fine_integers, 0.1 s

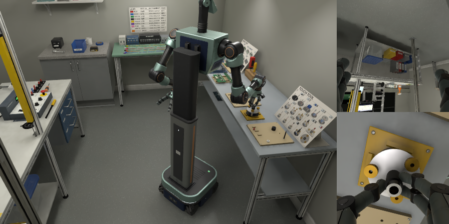R 406 -310 946, 1 0 -100, -94 33 -1, 17, tips 0 -18 146, 12 17 147, -12 15 146. L -28 298 882, -76 10 -65, -14 -99 0, 126, tips 0 75 145, 12 -74 147, -12 -74 147. Base. Camera -1295 -959 1964, 61 58 -54, 68 -73 -1
40643,-30984,94576,-18180,25548,-35,1671,0,-1757,14560,1151,1705,14677,-1152,1543,14635,-2756,29839,88174,-27928,1971,12975,12610,0,7512,14545,1152,-7408,14653,-1152,-7408,14653,0,0,0

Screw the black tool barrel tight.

40584,-31020,94602,-11079,29348,-50,222,0,-20,13805,1152,317,14180,-1152,408,14181,-2787,29826,88175,-27927,1975,12986,12610,0,7516,14544,1151,-7410,14652,-1152,-7409,14652,3,-2,-1
